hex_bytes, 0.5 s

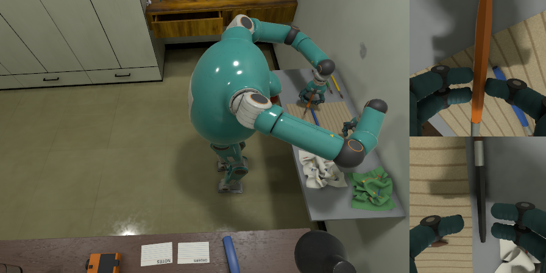R 620 955 558, 0 100 0, 4 0 -100, 26, tips 0 -22 129, 12 21 131, -12 21 131. L 508 968 801, 1 100 -2, 88 -1 -48, 10, tips 0 15 129, 12 -12 130, -12 -13 130. Base. Camera 1840, -4 85 53, 100 5 0

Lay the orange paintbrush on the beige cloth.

800800800800800800CB98008008008008008008008008006049428018137FA484FFF800800800800800800800800800800800800
